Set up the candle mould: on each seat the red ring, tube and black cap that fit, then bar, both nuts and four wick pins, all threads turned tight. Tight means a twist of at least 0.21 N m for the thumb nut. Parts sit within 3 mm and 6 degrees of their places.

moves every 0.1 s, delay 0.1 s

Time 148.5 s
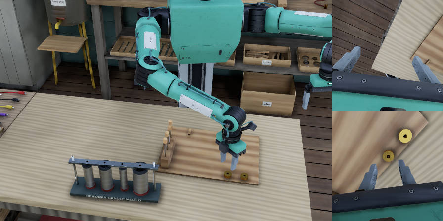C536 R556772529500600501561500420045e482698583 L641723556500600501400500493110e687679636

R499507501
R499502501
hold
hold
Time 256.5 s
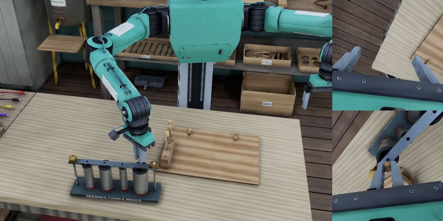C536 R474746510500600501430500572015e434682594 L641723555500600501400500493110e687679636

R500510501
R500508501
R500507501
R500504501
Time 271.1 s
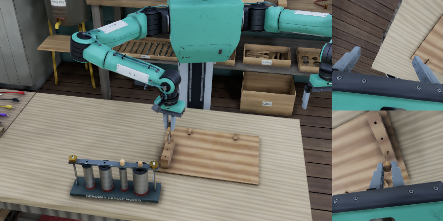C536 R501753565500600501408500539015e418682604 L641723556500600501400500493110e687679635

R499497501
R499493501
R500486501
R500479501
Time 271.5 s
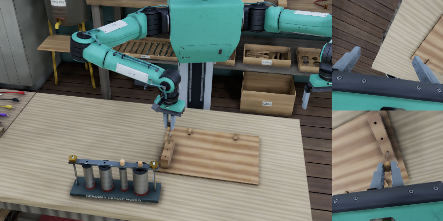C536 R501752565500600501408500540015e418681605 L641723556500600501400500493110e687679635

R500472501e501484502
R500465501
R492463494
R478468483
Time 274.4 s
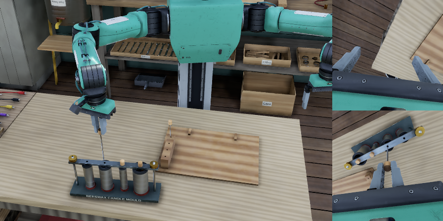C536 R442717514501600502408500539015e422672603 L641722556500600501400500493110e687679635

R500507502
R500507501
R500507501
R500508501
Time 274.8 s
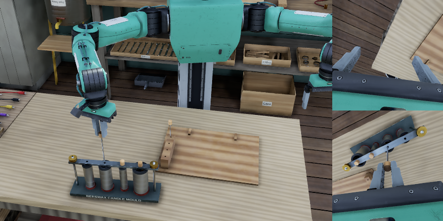C536 R442720514501600502408500539015e421673604 L641722556500600501400500493110e687679635

R500507501
R500507501
hold
hold
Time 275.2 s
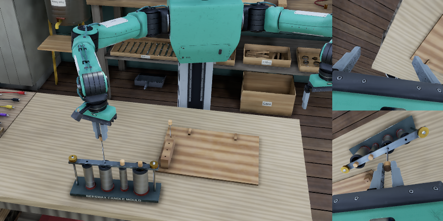C536 R442723514501600502408500539015e421675604 L641722556500600501400500493110e687679635

hold
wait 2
R500507501
R500516501
R500527501e499510498
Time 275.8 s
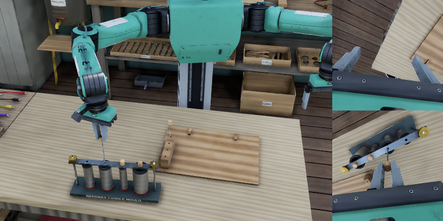C536 R442725514501600502408500539015e421675604 L641722556500600501400500493110e687679635

R500533500e499511499
R500537501
R499536501
R499530501
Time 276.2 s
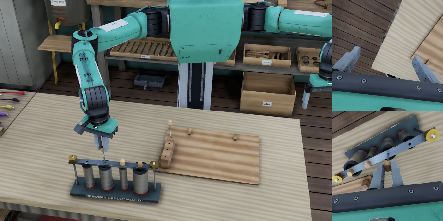C536 R442738514501600503408500539015e420680603 L641722556500600501400500493110e687679635

R500522501
R500514501
R500510501
R500509501
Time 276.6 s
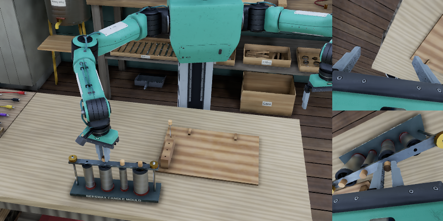C536 R442748514501600502408500539015e419685603 L641722556500600501400500493110e687679635

R500510501
hold
R500501500
hold
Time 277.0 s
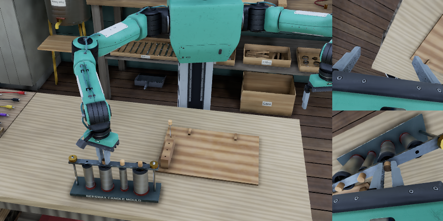C536 R442751514501600502408500539015e419686603 L641722556500600501400500493110e687679635

hold
R500501500500500500517
hold
hold
hold
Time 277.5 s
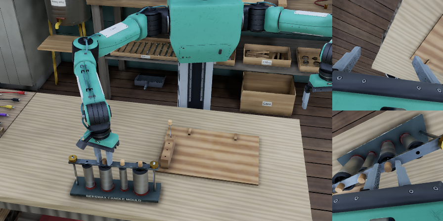C536 R442751514501600503408500539032e420687603 L641723555500600501400500493110e687679635

hold
R500497501
R500494501
R500490502
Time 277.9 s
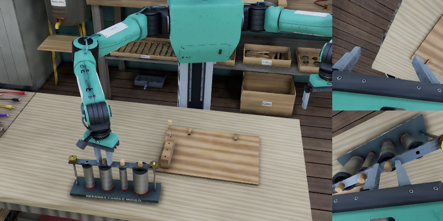C536 R442751514501600503408500539032e420686603 L641722556500600501400500493110e687679636

R502487504
R513486514e493488507
R525487526
R534490536
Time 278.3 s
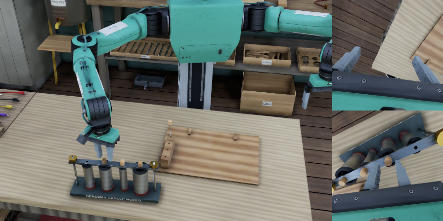C536 R444746516501600502408500539032e418684604 L641723555500600501400500493110e687679635

R538492540499500500500
R540494541
R541496541
R541497542e495494506
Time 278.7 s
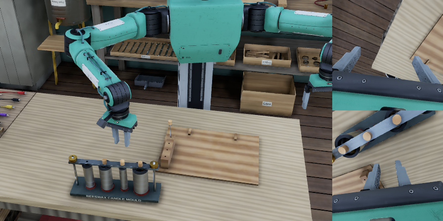C536 R459742532500600501408500539032e411681611 L641722556500600501400500493110e687679635

R542497542
R541497542
R541499542500500500500
R540500541
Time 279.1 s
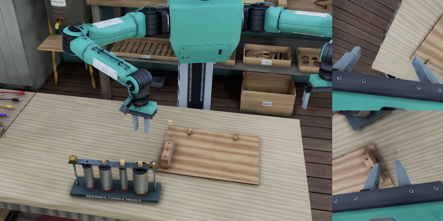C536 R476741549500600501408500539032e409679613 L641722556500600501400500493110e687679635

R540500541e508495493
R537501538
R533503534
R526506527500500499500
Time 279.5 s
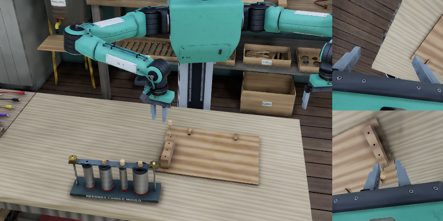C536 R492741565500600500408500539032e412677610 L641722556500600501400500493110e687679635

R520507520
R511507511
R504506504
R500504501
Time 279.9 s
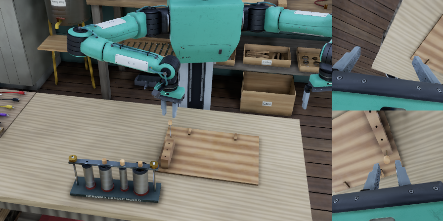C536 R501744573500600500408500539032e415678608 L641723556500600501400500493110e687679635

hold
hold
hold
R500503501
R499507501
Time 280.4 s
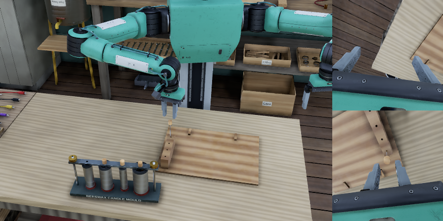C536 R501745573501600500408500539032e415679607 L641722556500600501400500493110e687679635

R499511501499500500500
R499514501
R500514502
R500513501e502502498
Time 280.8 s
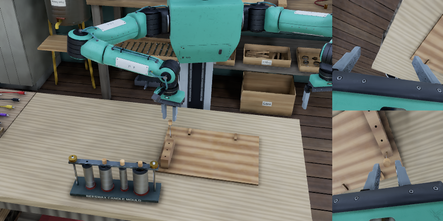C536 R501749573501600500408501539032e415681607 L641722556500600501400500493110e687679635

R500511501
R500507501
R500504501
hold
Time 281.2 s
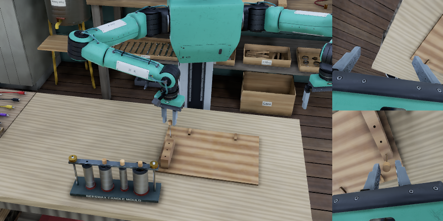C536 R501753574500600500408501539032e415682607 L641723556500600501400500493110e687679635

hold
hold
R499500501500499500468
hold
R500500501
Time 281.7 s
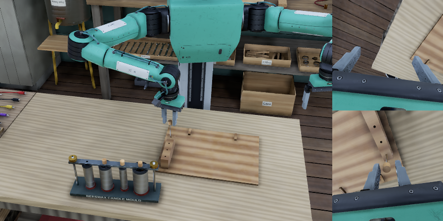C536 R501754573501600500408501539024e415682607 L641723556500600501400500493110e687679635

hold
R500497501
R499493501
R499487501
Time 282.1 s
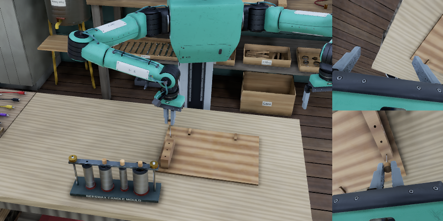C536 R501753573501600500408501539015e415682607 L641723556500600501400500493110e687679635

R499480501
R500471501
R500464501
R491464495
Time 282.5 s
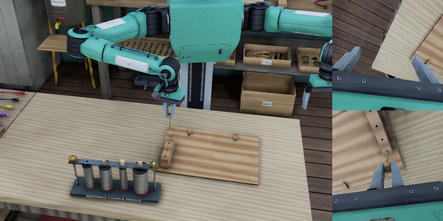C536 R501743573501600500408501539015e415679608 L641722556500600501400500493110e687679635

R475470483e490488512
R463476473
R458479469
R458482469
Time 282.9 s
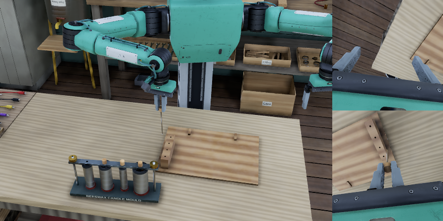C536 R490731565501600500408501539015e411674612 L641722556500600501400500493110e687679635

R458483469499501501500
R457484469e494496508
R457485469e496495506
R457486468
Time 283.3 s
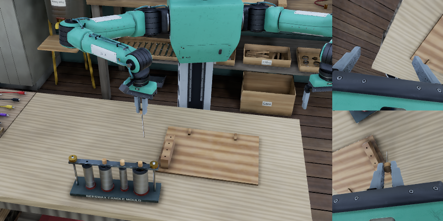C536 R472724552500600500408501539015e406674617 L641723556500600501400500493110e687679635

R457486468
R457486468
R457486468
R457487468e508495492
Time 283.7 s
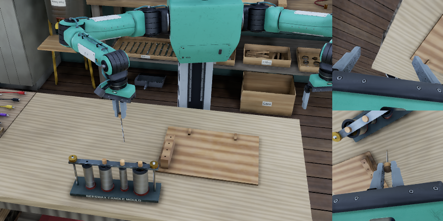C536 R454718538501600500408501539015e406673618 L641722556500600501400500493110e687679635

R457488468e511494489
R459489469e513495488
R461491471
R465493474
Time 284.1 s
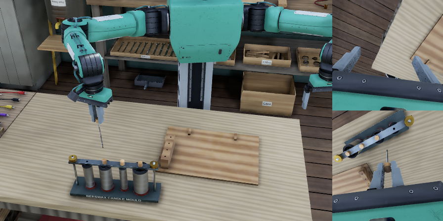C536 R437714524501600500408501539015e410671614 L641723556500600501400500493110e687679635

R472497478
R481503485
R492509494
R499509499
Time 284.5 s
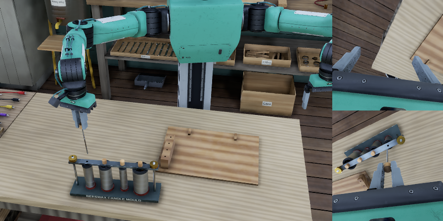C536 R426713516500600500408501539015e416671609 L641723555500600501400500493110e687679635

R501505501
hold
hold
hold
hold
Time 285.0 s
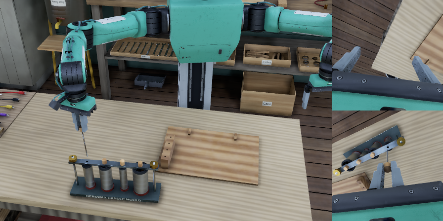C536 R426715516500600499408500539015e415673608 L641722556500600501400500493110e687679635

R500504501499500502500
R500508502498500503500
R500510502
R499509502499500501500
R500508501
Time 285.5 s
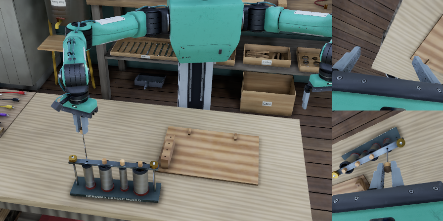C536 R426718516497600498408498539015e414673609 L641722556500600501400500493110e687679635

R500508501
R500508501
R500507501e500500501
R500507501
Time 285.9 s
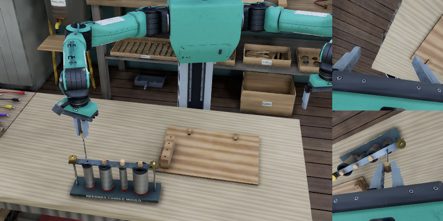C536 R426722516497600497408498539015e413675610 L641722556500600501400500493110e687679635

R500506501
hold
R500501501
hold
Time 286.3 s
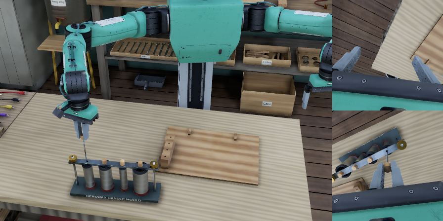C536 R426724516497600497408498539015e413675610 L641722556500600501400500493110e687679635

hold
hold
R500507501
R500516501
R500527501
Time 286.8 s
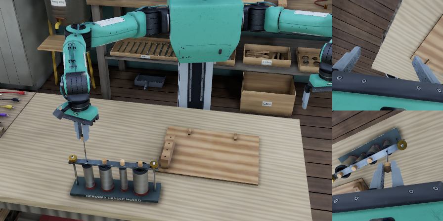C536 R426726516497600497408498539015e413676610 L641722556500600501400500493110e687679635

R500534501
R500537501
R500536501e500512498
R500529501
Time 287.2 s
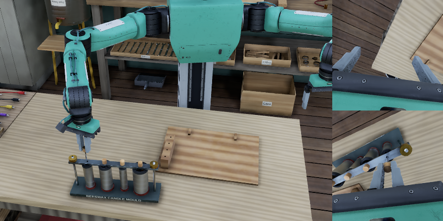C536 R426740516497600498408498539015e412682610 L641722556500600501400500493110e687679635

R500521501
R500514501
R500510501
R500508501
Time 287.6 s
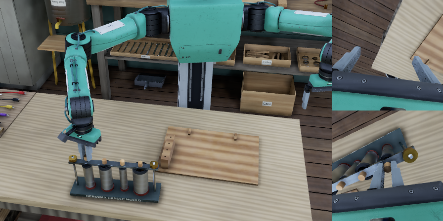C536 R426749516497600497408498539015e412685609 L641722556500600501400500493110e687679635

R500510501
hold
hold
hold
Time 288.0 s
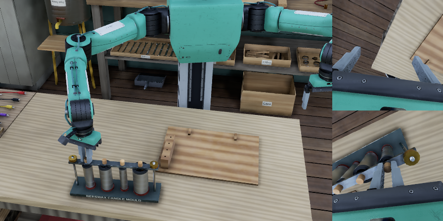C536 R426751516497600497408498539015e412686609 L641723555500600501400500493110e687679635

R500500501500500501521
hold
R500500501500500500500
hold
R500498501
